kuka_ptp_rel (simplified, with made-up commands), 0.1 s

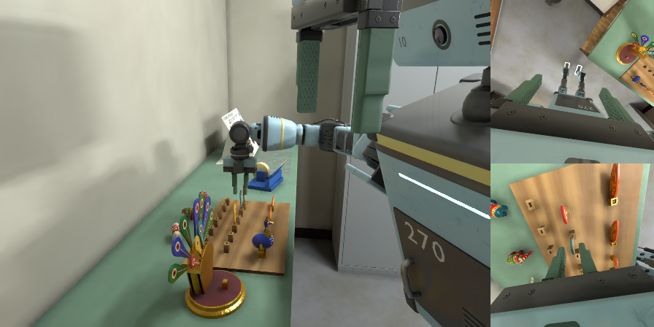R joints 144 101 -121 87 84 -92 -82, 314 -678 107, 1 1 -100, -93 36 0, 26. L joints 151 23 -80 88 -50 114 -103, 365 94 487, 0 0 -100, 0 -100 0, 110. Torso joints 461. Base. Camera 503 379 525, -18 -94 -28, -98 20 -1

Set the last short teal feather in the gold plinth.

R: PTP_REL {A1 0.61, A2 0.12, A3 -1.65, A4 -0.07, A5 -0.13, A6 0.94, A7 -0.01}
L: PTP_REL {A1 -0.18, A2 0.06, A3 -0.07, A4 0.16, A5 -0.03, A6 -0.13, A7 0.01}
SET_torso({t1 0.9})
